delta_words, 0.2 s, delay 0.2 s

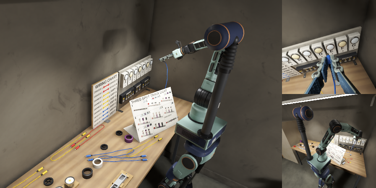R 245 607 1757, -72 57 40, 49 1 87, 10. Base. Camera 1036, 5 48 88, 99 -10 0

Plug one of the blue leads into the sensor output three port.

R right 2 down 28 away 10 tipnear 2 cw 1 tipright 4 close 4
